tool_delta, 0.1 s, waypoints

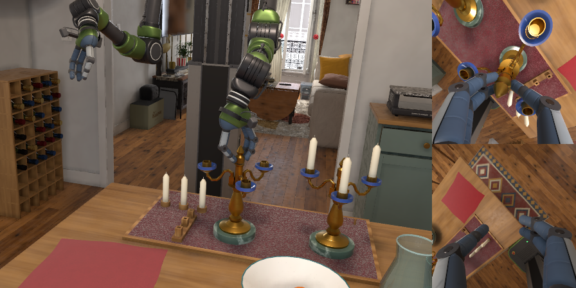R -412 216 1347, -13 94 -32, -63 17 76, 51, tips 0 -35 145, 12 33 146, -12 33 146. L 85 380 1125, 17 98 8, -84 19 -50, 17, tips 0 18 144, 12 -18 146, -12 -15 146. Base. Camera 632, 2 30 96, 100 -6 0

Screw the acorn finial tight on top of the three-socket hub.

R500500500500500500499t500500500i500499500m500499500 L500500501502514569486t500487495i500512496m500511496 B500500500
